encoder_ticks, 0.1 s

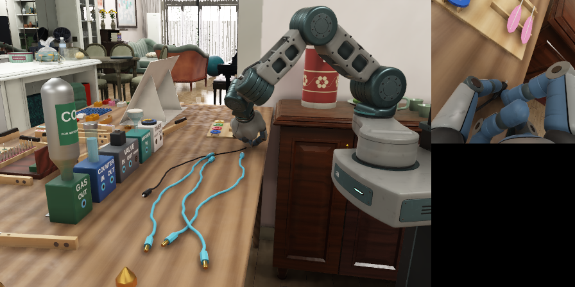R joints 108 -113 45 99 58 46 173, 313 -353 20, -33 -62 -71, -88 47 0, 5, tips 0 -16 159, 21 0 125, 0 8 158, 23 0 99. Torso joints 520. Base. Camera 616 820 380, -14 -95 -29, -99 15 0
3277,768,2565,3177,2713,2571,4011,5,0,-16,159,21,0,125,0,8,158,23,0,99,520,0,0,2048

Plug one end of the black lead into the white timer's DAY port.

3359,689,2548,3207,2695,2552,4008,0,0,-11,157,21,0,125,0,1,154,24,0,98,518,0,0,2048
